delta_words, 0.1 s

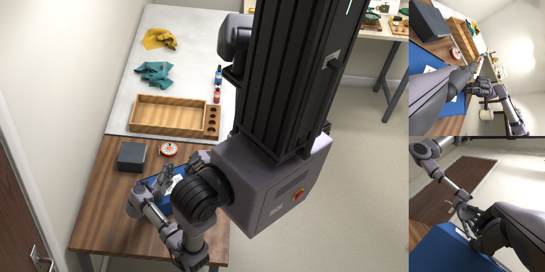R 29 1445 1117, -73 55 -40, -47 -84 -28, 14, tips 15 33 124, 22 62 125, 5 62 125, -11 40 66, -27 38 59. L -4 1373 1048, 96 -10 27, 21 -40 -89, 29, tips 56 -104 75, 30 -141 100, 5 -154 102, -20 -145 97, -45 -125 81. Base. Camera 1562, 4 73 68, 100 -6 0

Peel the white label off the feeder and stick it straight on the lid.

R right 3 down 7 near 3 tipnear 1 open 20t499481501i500499500m500500500r500500499l500500500 L right 21 down 6 away 8 cw 2 tipright 3 close 1t500500500i500498496m500500500r500500501l499497494 B500500500
